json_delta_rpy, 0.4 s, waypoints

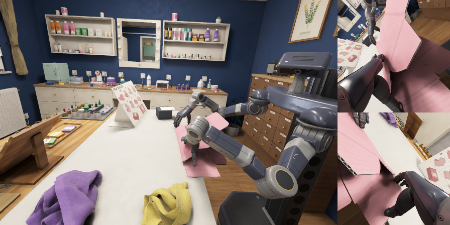R 556 -225 816, 3 0 -100, 86 52 2, 85, tips 11 -3 124, 21 96 125, 8 98 126, -12 96 122, -27 96 106. L 541 135 818, 1 -5 -100, 0 100 -5, 96, tips 16 37 106, 14 -144 93, -1 -140 101, -13 -131 104, -31 -124 85. Base. Camera 667 797 1251, 0 -95 -32, -100 -1 5

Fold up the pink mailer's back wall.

{"right": {"position": {"x": 1.2, "y": -1.6, "z": -22.3}, "rotation": {"roll": 0.1, "pitch": 2.0, "yaw": -1.4}, "grip": 0.73, "thumb": {"thumb_x": 13.8, "thumb_y": 8.1, "thumb_z": 2.2}, "index": {"index_x": 0.0, "index_y": 0.4, "index_z": 0.0}, "middle": {"middle_x": -5.6, "middle_y": 0.5, "middle_z": 2.0}, "ring": {"ring_x": 0.0, "ring_y": -0.7, "ring_z": -0.4}, "little": {"little_x": -0.5, "little_y": 1.5, "little_z": 0.0}}, "left": {"position": {"x": -2.1, "y": 5.1, "z": -18.0}, "rotation": {"roll": 4.8, "pitch": 0.9, "yaw": -2.3}, "thumb": {"thumb_x": -0.7, "thumb_y": 0.0, "thumb_z": 0.0}, "index": {"index_x": 12.8, "index_y": 35.5, "index_z": 24.1}, "middle": {"middle_x": 7.5, "middle_y": 18.8, "middle_z": 12.4}, "ring": {"ring_x": 0.0, "ring_y": 0.1, "ring_z": 0.1}, "little": {"little_x": 0.2, "little_y": -0.2, "little_z": -0.5}}, "base": {"forward": 0.2, "left": 0.1, "turn_left": 0.0}}
